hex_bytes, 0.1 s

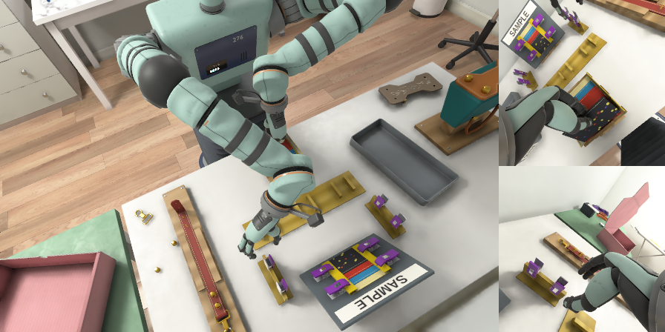R -32 634 198, 8 98 -15, -90 1 -44, 46, tips 13 10 105, 17 69 105, 3 69 106. L -6 611 503, -23 87 44, -43 -50 76, 0, tips 13 -34 104, 18 -43 105, 3 -45 104. Base. Camera 735, -9 83 55, 99 10 0

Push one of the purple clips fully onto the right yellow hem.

8008008008008008006B38008008008008008008008008008067D282A84A80D7F6FFF800800800800800800800800800800800800
